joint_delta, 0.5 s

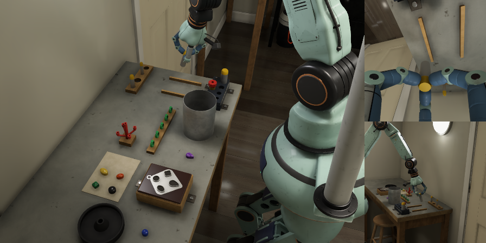R joints 31 19 121 15 16 -90, 401 -252 122, 27 -16 -95, 69 72 8, 15, tips 0 -16 132, 13 7 131, -13 8 132. Torso joints 280. Base. Camera 91 719 783, 22 -68 -69, -95 -32 1

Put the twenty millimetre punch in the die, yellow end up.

R573451575444646606485t500508495i490494492m511493492
